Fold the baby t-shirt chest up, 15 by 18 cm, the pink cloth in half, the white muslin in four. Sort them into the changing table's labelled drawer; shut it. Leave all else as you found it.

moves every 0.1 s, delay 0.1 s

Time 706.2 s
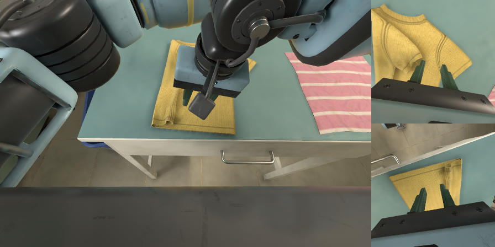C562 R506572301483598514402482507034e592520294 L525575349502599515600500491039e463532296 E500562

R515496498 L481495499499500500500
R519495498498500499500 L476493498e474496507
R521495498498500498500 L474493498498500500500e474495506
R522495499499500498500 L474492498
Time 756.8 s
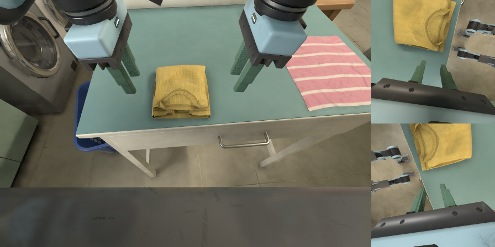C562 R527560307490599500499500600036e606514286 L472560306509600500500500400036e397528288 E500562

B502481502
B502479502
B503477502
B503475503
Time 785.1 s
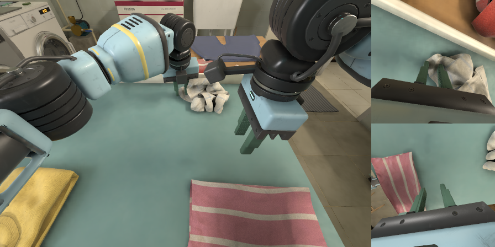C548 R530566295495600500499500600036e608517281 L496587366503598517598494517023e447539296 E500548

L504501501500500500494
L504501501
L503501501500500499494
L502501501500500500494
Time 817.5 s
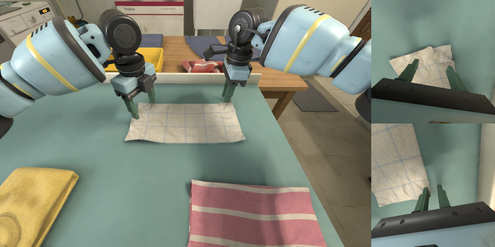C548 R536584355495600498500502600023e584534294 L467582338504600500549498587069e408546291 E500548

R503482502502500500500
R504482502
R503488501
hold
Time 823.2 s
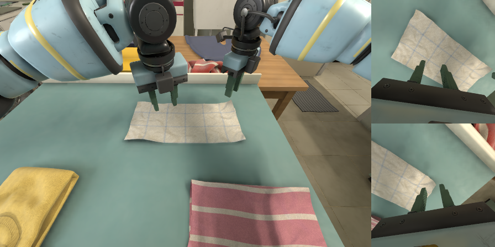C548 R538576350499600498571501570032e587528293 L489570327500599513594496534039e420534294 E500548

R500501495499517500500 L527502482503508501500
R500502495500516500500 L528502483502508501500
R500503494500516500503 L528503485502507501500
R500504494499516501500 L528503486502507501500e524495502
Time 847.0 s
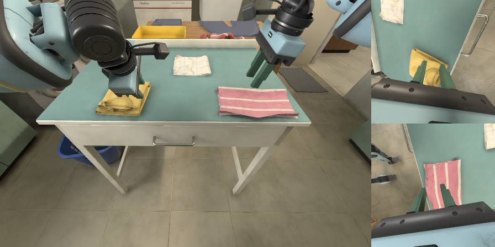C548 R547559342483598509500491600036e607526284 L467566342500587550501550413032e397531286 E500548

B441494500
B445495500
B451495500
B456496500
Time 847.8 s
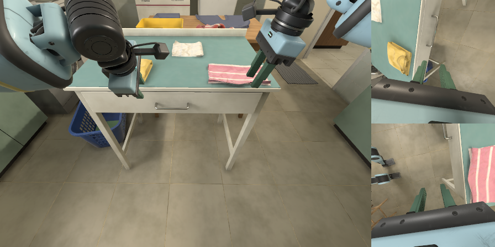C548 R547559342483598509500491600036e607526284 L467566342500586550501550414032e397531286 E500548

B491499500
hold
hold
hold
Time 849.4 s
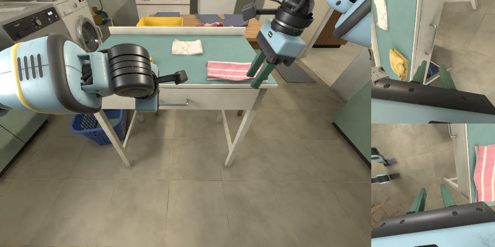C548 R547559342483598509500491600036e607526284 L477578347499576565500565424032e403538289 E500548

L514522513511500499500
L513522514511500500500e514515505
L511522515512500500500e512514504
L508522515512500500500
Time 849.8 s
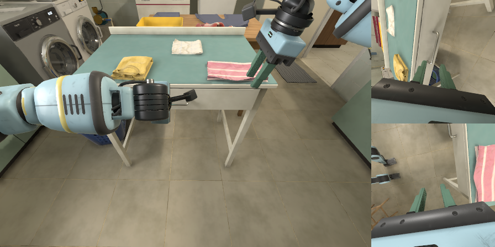C548 R547559342483598509500491600036e607526284 L483588353499564577500577436032e408545291 E500548

L506521514509501500500
L505520515506501500500
L503519516504500500500
L501519517
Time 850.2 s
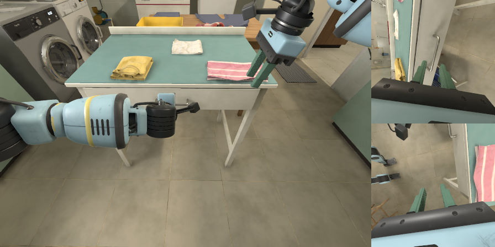C548 R547559342483598509500491600036e607526284 L485597360500554584500584446032e413552292 E500548

L500517518
L500515518
L499513516
L499510514
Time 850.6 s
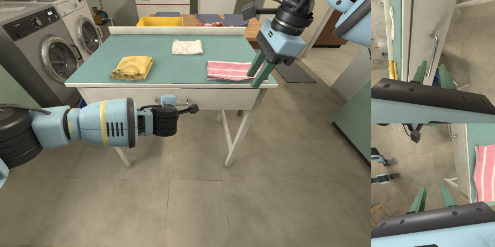C548 R547559342483598509500491600036e607526284 L485604368499553585500585447032e416557293 E500548

L499506509
Le502497501
hold
hold
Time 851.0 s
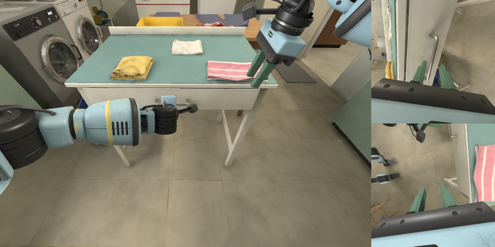C548 R547559342483598509500491600036e607526284 L485606371499553585500585447032e418558293 E500548

L500502502
L500503506
L500504508
L500505509
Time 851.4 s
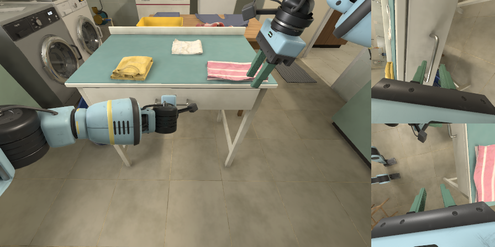C548 R547559342483598509500491600036e607526284 L485608373499553585500585447032e419558293 E500548

L500506510
L500506510
L500505508
L500504506
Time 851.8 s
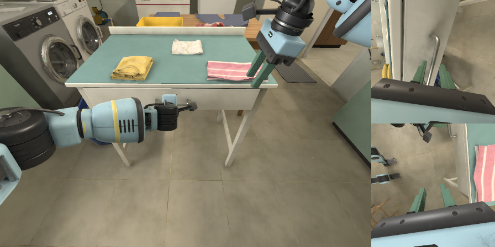C548 R547559342483598509500491600036e607526283 L485610377499553585500585447032e421559293 E500548

L500502504
hold
hold
L500500500500500500483
hold
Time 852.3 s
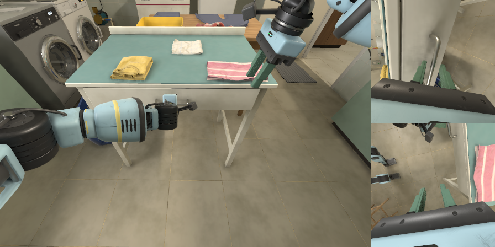C548 R547559342483598509500491600036e607526284 L485611378500553585500585447032e422560293 E500548

hold
hold
L500500500500500500485
hold
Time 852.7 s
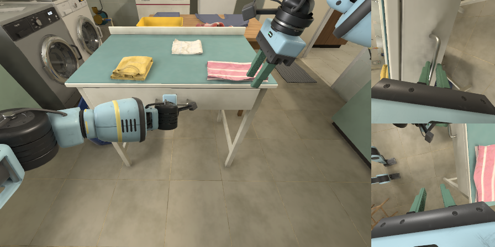C548 R547559342483598509500491600036e607526284 L485611378500553585500585447015e422560293 E500548

hold
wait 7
L500502496
L500502493
L500502488
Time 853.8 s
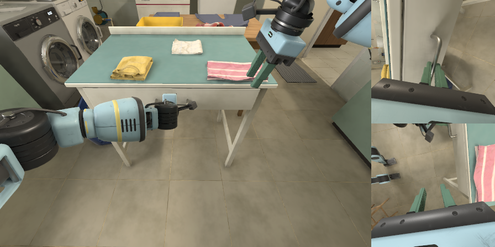C548 R547560342483598508500491600036e607526283 L485610378500552585501585448009e422560293 E500548

L500502484
L500502483
L500502484
L500502484
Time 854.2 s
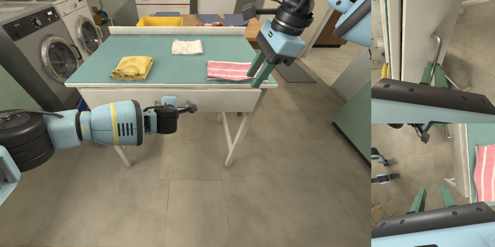C548 R547559342483598509500491600036e607526283 L485610374500552585501585448009e420560293 E500548

L500502484
L500502486
L500502488
L500502490e497497500
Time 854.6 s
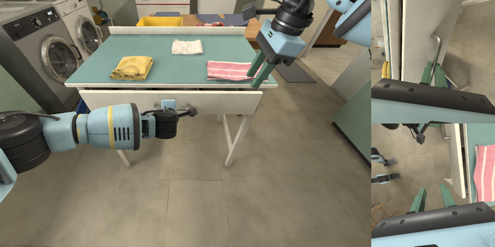C548 R547559342483598509500491600036e607526283 L485610370500552585501585448009e418561292 E500548

hold
hold
hold
L500502490
L500502485
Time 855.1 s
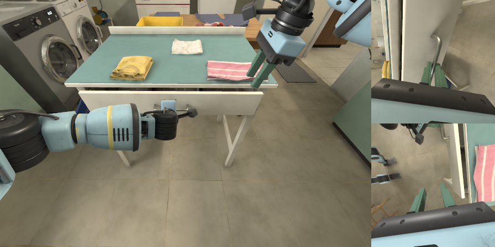C548 R547559342483598509500491600036e607526283 L485610369500552585501585448009e418560292 E500548

L500502482
L500502482
L500502481
L500502479
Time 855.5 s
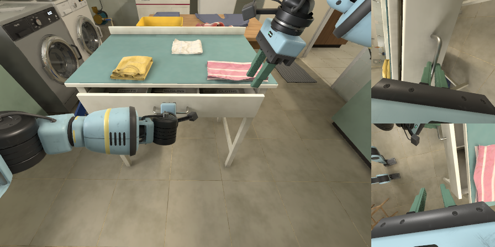C548 R547559342483598509500491600036e607526283 L485610364499552585501585448009e415561291 E500548

L500502477
L500502476
L500502476e495498499
L500502476
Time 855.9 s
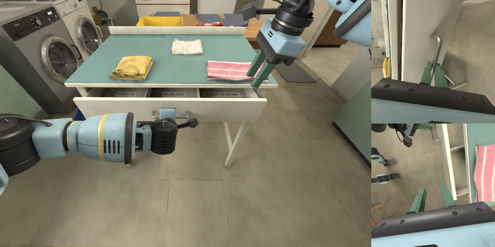C548 R547559342483598509500491600036e607526283 L485610357499552586501586448009e414561291 E500548

L500502475
L500502473
L500502473
L500501473
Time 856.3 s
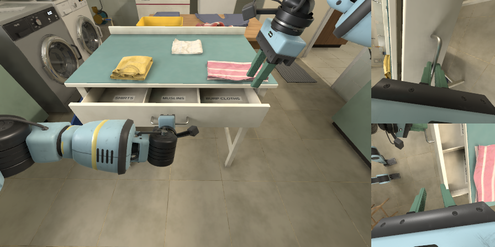C548 R547559342483598508500491600036e607526283 L485610349499552586501586448009e412562290 E500548

L500501473
L500501473e498501499
L500501473e499500499
L500501473e499502499
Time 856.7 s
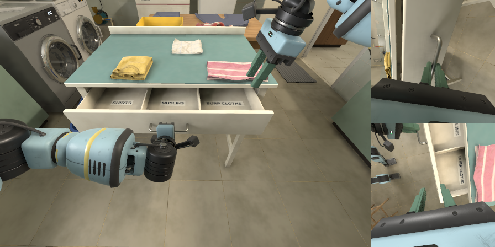C548 R547559342483598508500491600036e607526283 L485610340499552586501586448009e411563289 E500548

L500501474e499504499
L500501475e500504499
L500501475e500503499
L501501476498501500500
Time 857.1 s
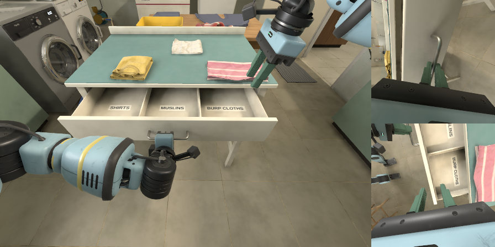C548 R547560342483598508500491600036e607526283 L485610331499552586501586448009e410564289 E500548

L501501477
L501501478
L501501479
L501501480
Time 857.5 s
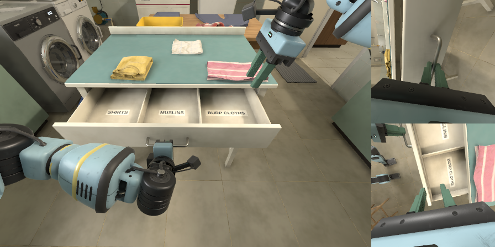C548 R547560342483598509500491600036e607526283 L485610324499552585501585448009e411566288 E500548

L501500481
L501500483
L501500487
hold
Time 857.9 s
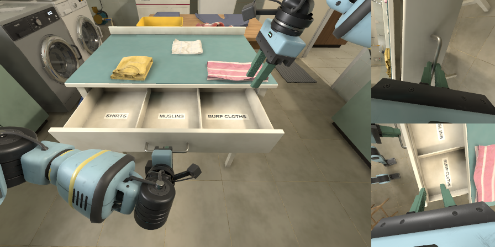C548 R547560342483598508500491600036e607526283 L485610319499552585500585448009e411568288 E500548

hold
hold
L501500489
L501500484e504501501
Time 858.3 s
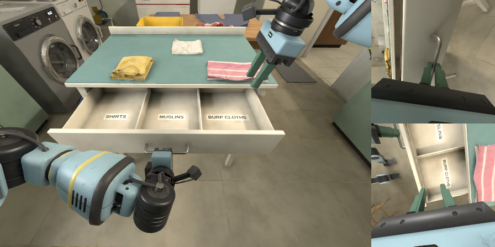C548 R547560342483598509500491600036e607526283 L485610318499552585500585448009e411568288 E500548

L501500482e504501501
L501500482
L501500482
L501500483
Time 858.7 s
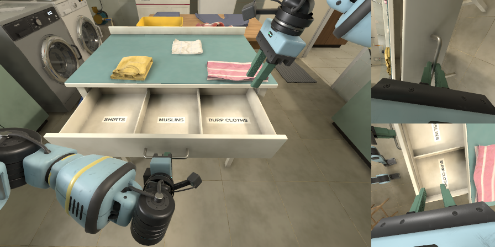C548 R547560342483598509500491600036e607526283 L485610313499552585500585448009e413569288 E500548

L501500487
hold
hold
L501500489
L501500483
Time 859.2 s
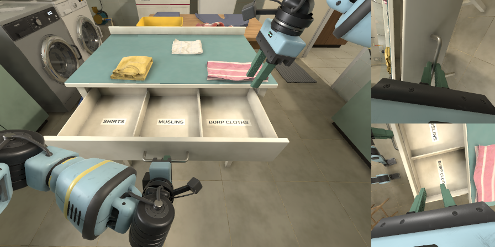C548 R547560342483598509500491600036e607526283 L485610310499552585500585448009e413570288 E500548

L501500480
L501500481
L501500487
hold
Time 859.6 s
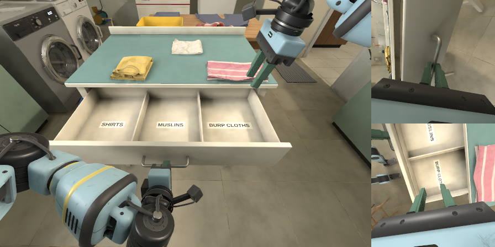C548 R547560342483598509500491600036e607526283 L485610306499552585500585448009e415572287 E500548

L501500494
hold
L501500493
L501500489
L501500485e506502501
L501500484
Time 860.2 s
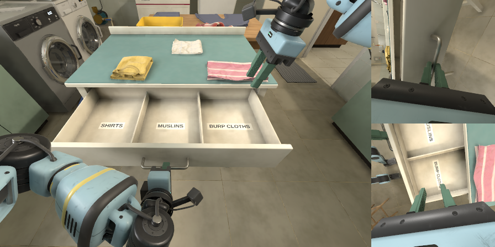C548 R547560342483598509500491600036e607526283 L485610304499552585500585448009e415572287 E500548

L501500484
hold
L501500492
hold
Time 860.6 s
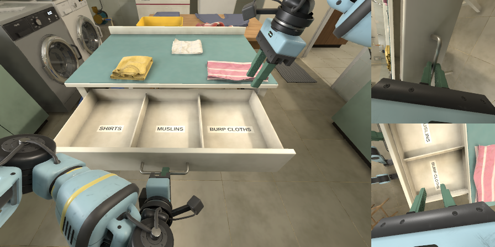C548 R547559342483598509500491600036e607526283 L485610300499552585500585448009e417573287 E500548

hold
L501500496
L501500498499500500524
L501500499
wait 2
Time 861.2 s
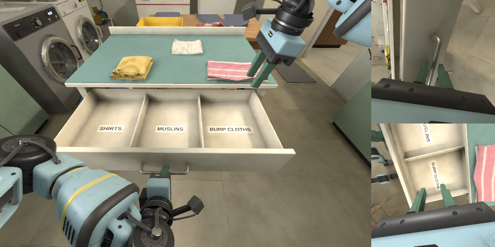C548 R547559342483598509500491600036e607526284 L485610300499553585500585447032e417573288 E500548

hold
hold
L500500499499500500500
L500499495497500500500
L500498491495501500500e500498501
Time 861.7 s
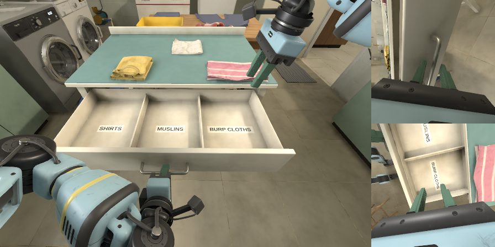C548 R547559342483598509500491600036e607526283 L485610300499554584500584446033e417573288 E500548

L500496490493501500500e503488505
L500494491493500500500e505480509
L499492493493499500500e503484506
L499491494493500500500e499490503
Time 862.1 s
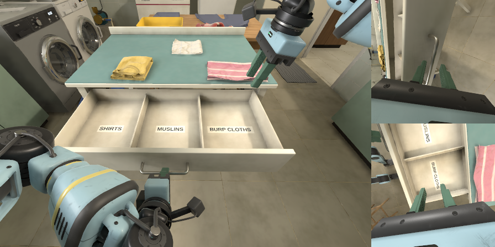C548 R547559342483598509500491600036e607526284 L485608296500562579500579438033e418569290 E500548

L499489497492500500500e496486504
L498487498490500500500e496478505
L498484499489500500500e494472505
L498482499490500501500e495470505
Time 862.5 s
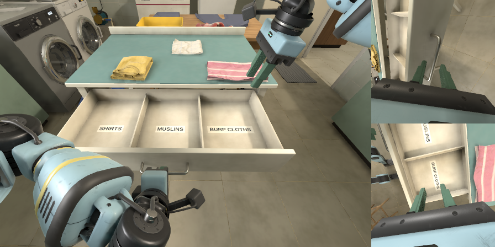C548 R547559342483598509500491600036e607526283 L484603294500572570500570428033e417562292 E500548

L498480499490500501500e494467504
L498478499489500500503e493466501
R497501501 L498478500489500500500e490465500
R494502502 L498479500489500500500e490466498
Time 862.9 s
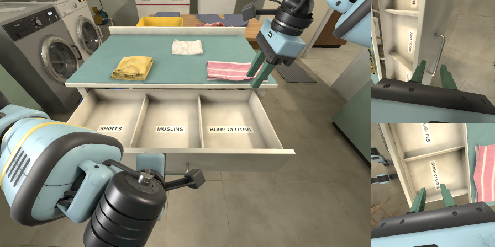C548 R547560342483598509500491600036e607526284 L484594294500582557500557418036e414548293 E500548

R492503503 L499480500490500500500e491477497
R492503503 L500481501491500499500e492485496
R491504503 L500483506492500498500e488492496
R490504503500500501500 L500482512493501498500
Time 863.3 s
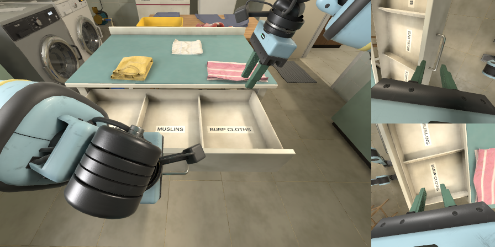C548 R543561343483598509500491600036e604526285 L483585294501589545501545411036e410537292 E500548

R489504504 L500483517494501498500
R489504504 L501483520494501498500
R489505504501500500500 L500484523494501498500
R488505505 L500485526494501497500
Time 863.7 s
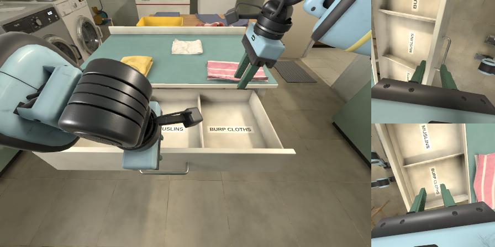C548 R538562345482598509500491600036e601527287 L484577302505593535500535406036e405534290 E500548

R488504505500500501500 L501487528494501497500
R487505504 L501490528494501498500
R487505504 L501493526495501498500
R487505505 L500495526496500498500
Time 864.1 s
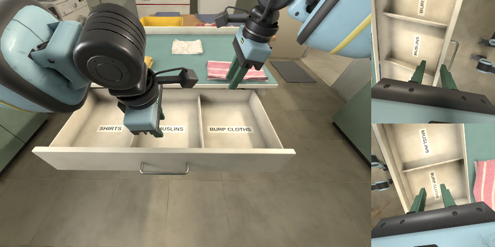C548 R533564347481598509500491600036e597528289 L484572314509596526500526403036e404534289 E500548

R488504505501500501500 L500497526496500498500e503498501
R488504504 L501498526497500498500
R488504504 L501498527497500498500
R488505504 L501498528497500498500
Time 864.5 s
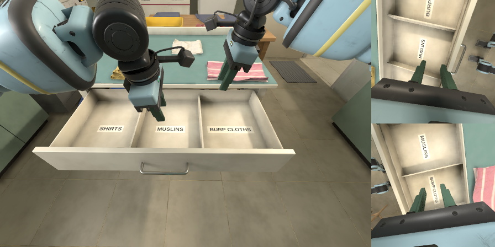C548 R528567349480598510500490600036e593529291 L484571325512597520501520402036e406534290 E500548

R489504504 L501498529497501499500
R491504504 L501499530497501499500
R491503503 L502499531497500498500
R491503503501500501500 L502499531497500498500
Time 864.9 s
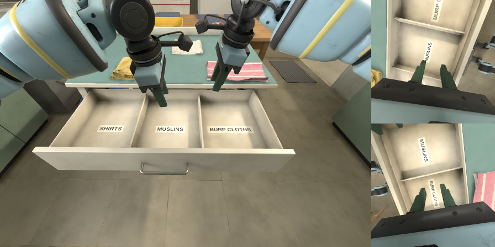C548 R523569351480598510500490600036e588530293 L484570338515598515500515401036e411535292 E500548

R492503502 L501500532497500499500
R494502502 L501500530498500499500
R496501502 L501500519
hold
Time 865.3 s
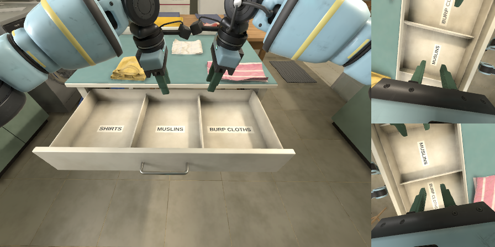C548 R520570352479597510500489599036e585530293 L485570351517598510500510401036e420535295 E500548

hold
hold
B501500500
B506500500
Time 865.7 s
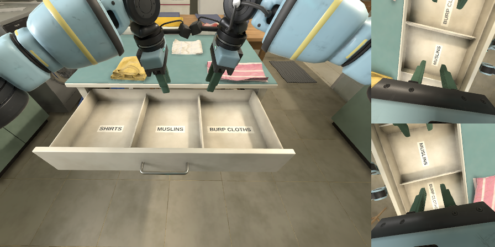C548 R520570352479597511500489599036e585530294 L485570352517598511500511401036e421535295 E500548

B516500500
B527499500
L500502503 B538499500
L500501502499500500500 B547499500
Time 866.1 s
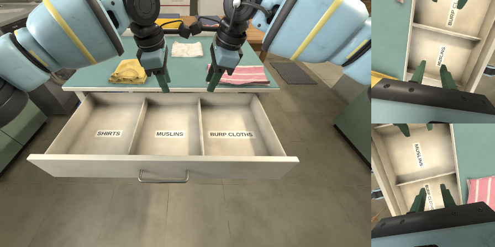C548 R520569352479597511500489599036e585530292 L485570352517598511500511401036e421535293 E500548

B555499500
R500501501 B560499500
B564499500
B565499500
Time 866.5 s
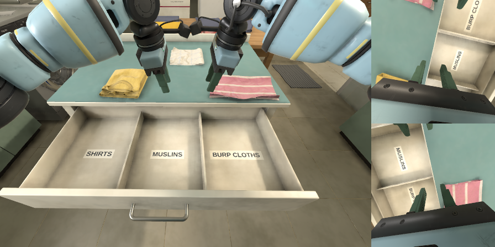C548 R520570352479597511500489599036e585530294 L485570352517598510500510401036e421535295 E500548

B565499500
B563499500
B560499501
B554499501
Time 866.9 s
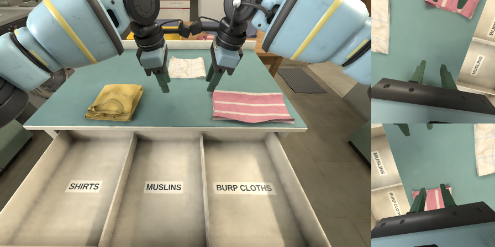C548 R520570352479597510500489599036e585530290 L485570352517598510500510401036e421535291 E500548

B545499500
B536500500
B526500500
B516500500
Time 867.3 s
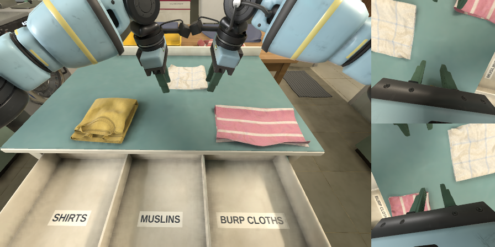C549 R520570352479597510500489599036e585530292 L485570351517598510500510401036e421535293 E500548

hold
hold
hold
hold
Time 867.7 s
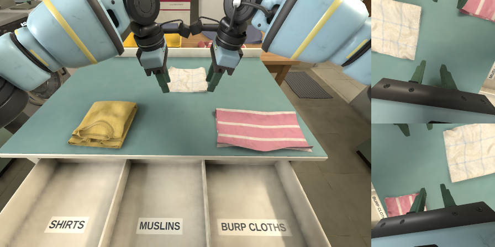C548 R520570352479597511500489599036e585530294 L485570352517598510500510401036e421535295 E500548

hold
hold
hold
R499500508 L501500508
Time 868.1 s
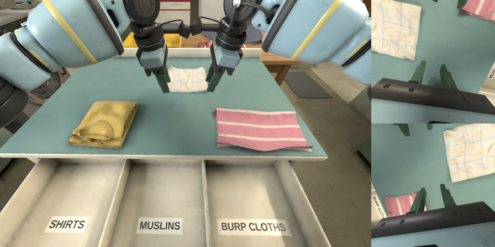C548 R520570352479597511500489599036e585530294 L485570352517598510500510401036e421535295 E500548

R497501517 L501501517
R496504522 L502503522500500501500
R496505524500500499500 L502504524
R496506524 L502506524
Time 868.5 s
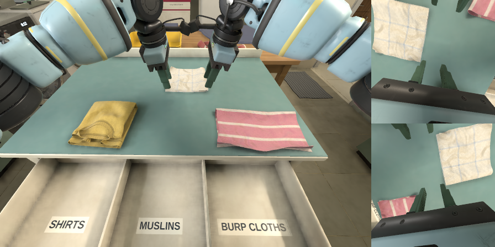C548 R519571359479597510500490599036e579530295 L485570359517598510500510400036e427534296 E500548

R496508523 L501508523
R497510519 L501510520501500501500
R498512516501500499500 L502511517
R498514513 L502513513
